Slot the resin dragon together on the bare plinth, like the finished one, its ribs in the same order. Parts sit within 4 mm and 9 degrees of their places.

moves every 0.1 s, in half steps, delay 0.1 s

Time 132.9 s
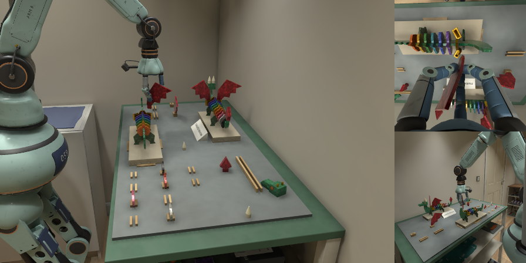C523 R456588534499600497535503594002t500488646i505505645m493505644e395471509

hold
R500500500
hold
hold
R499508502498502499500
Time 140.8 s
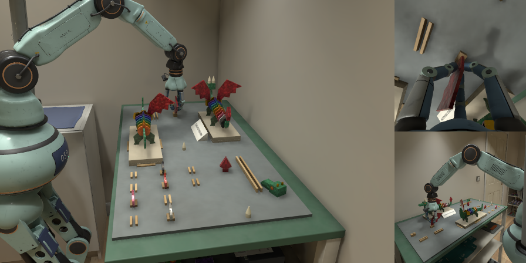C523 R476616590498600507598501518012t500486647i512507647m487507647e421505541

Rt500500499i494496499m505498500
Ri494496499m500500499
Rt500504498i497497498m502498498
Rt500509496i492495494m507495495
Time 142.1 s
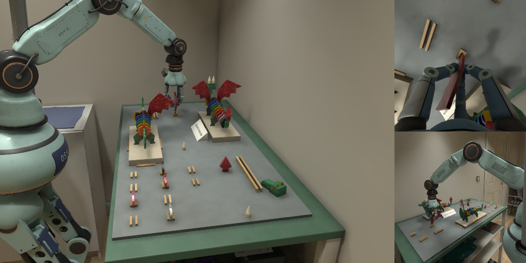C523 R475609589499600506599500516003t500488647i505505646m493505645e419500539

R476412455495532504500
R471408449492534504500
R468412442492536507500
R466424435492538507500
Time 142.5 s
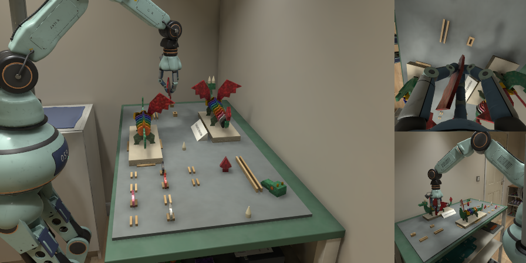C523 R470590579497600503600503494003t500488647i505505646m493505645e411488531

R463438425492538507500
R456454418494538508500
R452468410494536508500
R450484406494536508500
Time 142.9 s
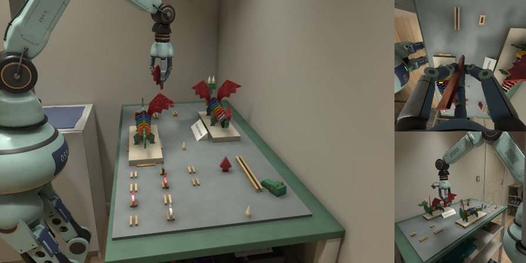C523 R462577564493600500594507466003t500488647i505505646m493505645e401476520

R451496404494536508500
R451506404496536509500
R452516407496534509500
R459538420496532509500
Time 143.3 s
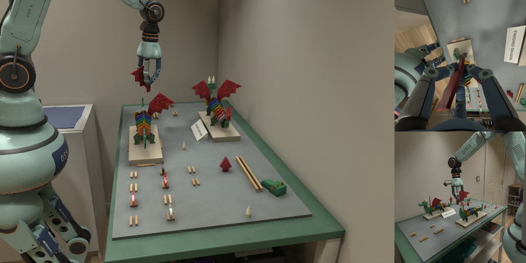C523 R450575543487599500581510442002t500488647i505505646m493505645e392469509

R469556437497532508500
R480552460498524506500
R488538476498514503500
R494518488499506502500
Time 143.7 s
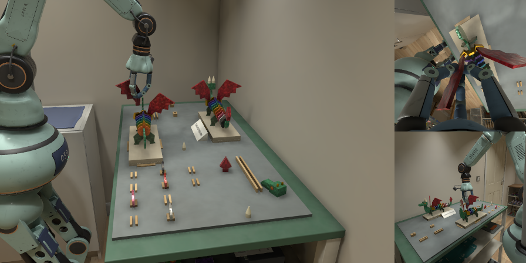C523 R443585529482598502565513425002t500488647i505505646m493505645e391468505

hold
R500500500
hold
hold
hold
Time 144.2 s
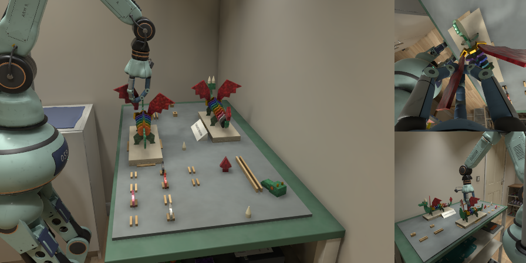C523 R442587528481598502563513424002t500488647i505505646m493505645e392469505

R503506502
R506514502
R504516501
R503514500
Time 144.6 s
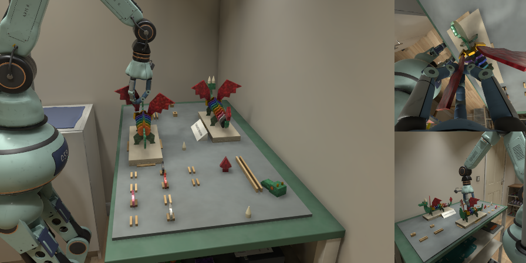C523 R443589528481598502563513424002t500488647i505505646m493505645e393469506

R498512499501498496500
R496508499500498493500
R491506498501500488500
R488508499503500485500
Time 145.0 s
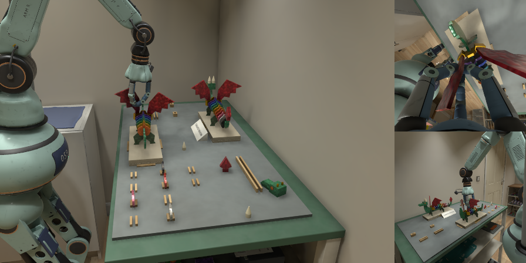C523 R443591528485599502564511424002t500488647i505505646m493505645e394469506

R488508499505500484500
R490506497503500482500
R491508498503500482500
R490508497503500485500
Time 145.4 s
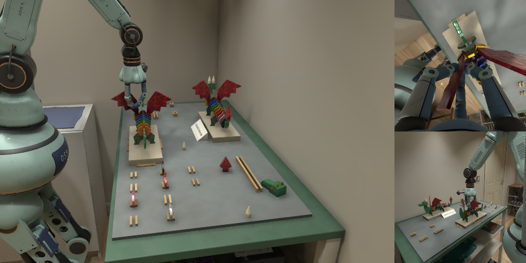C523 R440593528498600504565505424002t500488647i505505646m493505645e387467504

R491508498503500485500
R491508498502500487500
R494510501502500491500
R499514502501500496500
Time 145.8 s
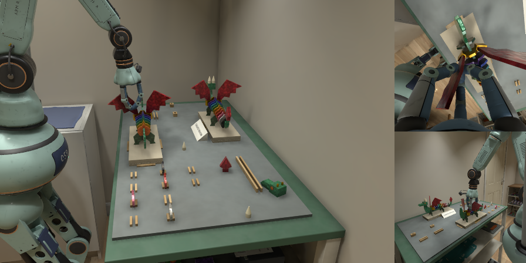C523 R439594527508599506565500424002t500488647i505505646m493505645e383465503

R502516501
R503514500
R503510500
hold
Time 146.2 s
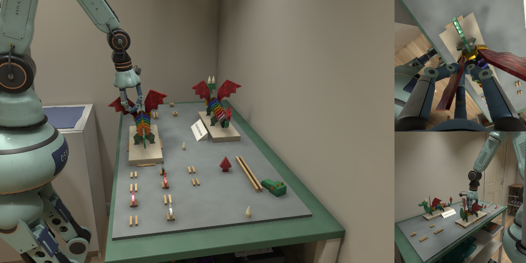C523 R439596527509599507565499424002t500489647i505505645m493505645e384465503

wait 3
R504504501500500503500
R507504500502500507500
R508502499503500510500
R508502499503500512500
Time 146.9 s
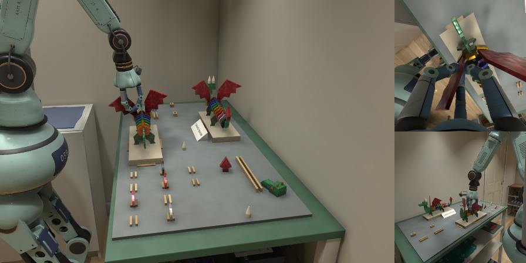C523 R439596527507599508565501424002t500488647i505505645m493505645e384466503

R511500498502498514500
R510500500503498512500
R508500499504500511500
R506500499504500508500t500510495i491493494m509494494
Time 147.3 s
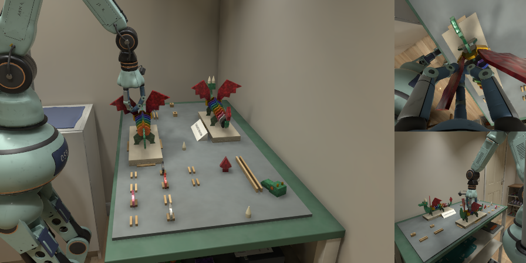C523 R440596527498599510566509425002t500488647i505505645m493505645e388467503

R504502501t500503498i497497498m503498498
Rt500499500i501500500m499501500
Rt500497500i503502500m497502500
Rt500496500i505503500m496503500
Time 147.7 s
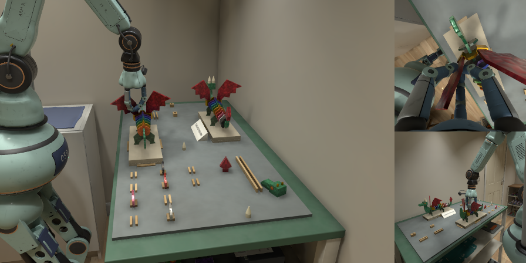C523 R440596527495599512565512425004t500487647i505505646m492506645e390468503

Rt500490499i513506500m491504500
Rt500493500i513505501m491504501
Ri509503501
hold
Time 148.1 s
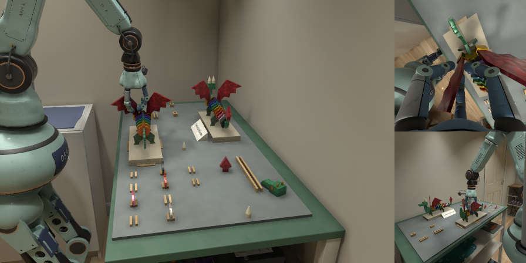C523 R441596527495599512565512425023t500478646i515510646m485509645e390468503

Rm498501501
R500496500
R500482500
R500464500
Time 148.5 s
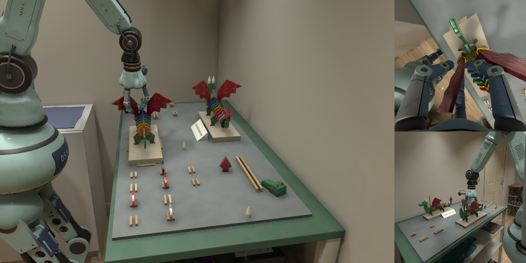C523 R441596527495599512565512425028t500478647i519511646m481511646e390468503

R498446499
R500430500
R500420500499500502500
R500418500
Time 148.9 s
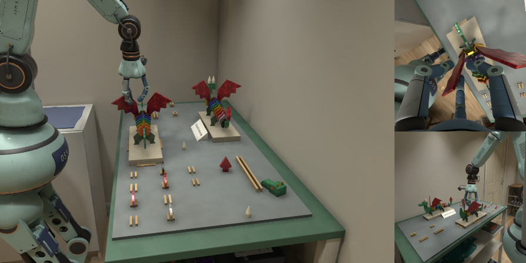C523 R441584527495599512565512425028t500478647i519511646m481511647e382465501

R500434500
R498458499
R500480500
R500494500
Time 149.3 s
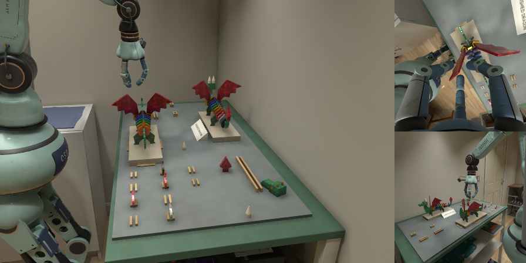C523 R441570527495599512565512425028t500478647i519511646m481511647e373463498

hold
hold
B500499500
B500496500
B500492500
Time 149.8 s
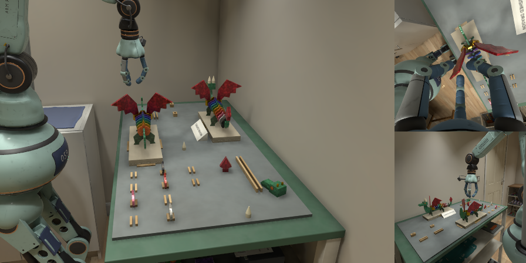C523 R441570527494599511565512425028t500478647i519511646m481511647e373463498

B501488500
B501484500
B502480500
B502477500
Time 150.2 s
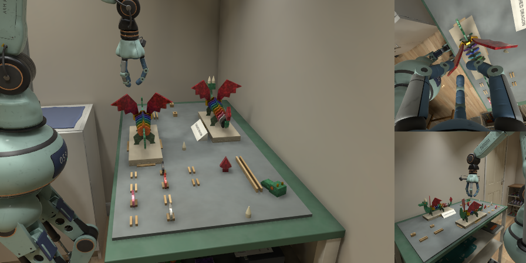C523 R441570522494599511565512425028t500478647i519511646m481511647e374463493

B502474500
B502471500
B502468500
B502466501
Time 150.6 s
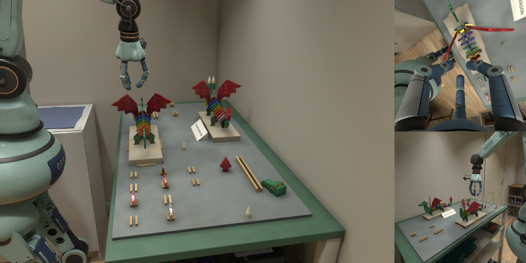C523 R443570511494599511565512425028t500478647i519511646m481511647e376463483

B503464501
B503463500
B503462500
B503462500
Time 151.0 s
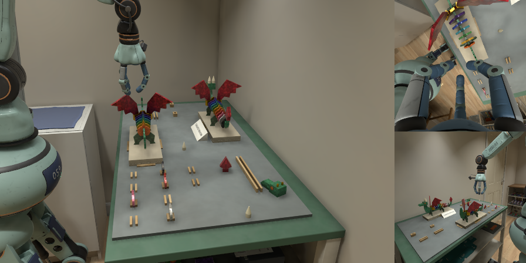C523 R446570496494599511565512425028t500478647i519511646m481511647e379463467

B503462500
B502463500
B502464500
B503465500
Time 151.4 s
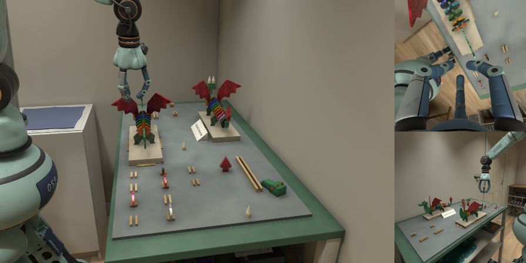C523 R449570480494599511565513425028t500478647i519511646m481511647e382463451

B503466500
B502469500
B502472500
B502475501
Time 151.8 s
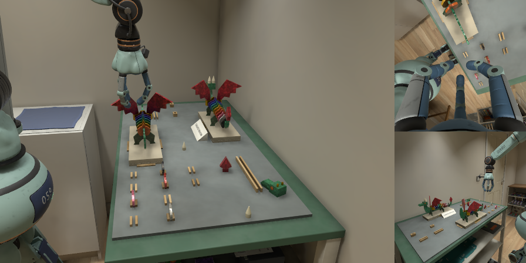C523 R452570465494599512565513425028t500478647i519511646m481511647e384463436

B502478501
B501482500
B501486500
B501489500
